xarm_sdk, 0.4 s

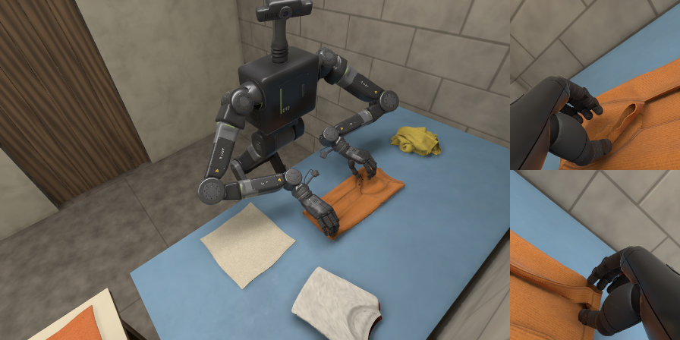R 436 -160 829, 46 2 -89, 89 3 46, 36, tips 15 21 125, 22 72 127, 4 73 127, -14 75 124, -30 74 111. L 366 132 844, 44 12 -89, -86 -23 -45, 37, tips 15 -21 125, 22 -72 127, 3 -74 127, -14 -74 124, -30 -75 111. Base. Camera 790 -679 1712, -61 39 -69, 61 79 -9
right.set_servo_cartesian([436.4, -160.0, 829.4, 152.5, 0.0, 92.0])
right.set_gripper_position(322)
right.move_thumb(15.0, 21.2, 125.2)
right.move_index(22.1, 72.4, 127.0)
right.move_middle(3.9, 72.7, 126.6)
right.move_ring(-14.2, 74.7, 123.7)
right.move_little(-30.2, 74.2, 111.1)
left.set_servo_cartesian([365.6, 132.2, 844.2, -153.0, 0.0, -74.8])
left.set_gripper_position(325)
left.move_thumb(15.3, -21.3, 125.2)
left.move_index(22.4, -71.5, 127.3)
left.move_middle(2.7, -74.4, 127.5)
left.move_ring(-14.3, -73.9, 123.7)
left.move_little(-30.0, -74.7, 111.2)
base.move(0.0, 0.0, 0.0)

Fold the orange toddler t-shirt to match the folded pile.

right.set_servo_cartesian([436.4, -158.8, 832.4, 163.5, -0.1, 92.0])
right.set_gripper_position(519)
right.move_thumb(14.9, 9.3, 124.0)
right.move_index(21.1, 82.7, 125.1)
right.move_middle(3.9, 83.1, 124.8)
right.move_ring(-12.9, 83.8, 121.4)
right.move_little(-27.6, 85.3, 109.6)
left.set_servo_cartesian([364.6, 131.5, 847.5, -160.3, 0.2, -75.1])
left.set_gripper_position(498)
left.move_thumb(15.1, -11.6, 124.7)
left.move_index(20.8, -82.3, 125.5)
left.move_middle(3.8, -82.5, 125.2)
left.move_ring(-12.3, -83.0, 121.3)
left.move_little(-27.6, -85.6, 109.4)
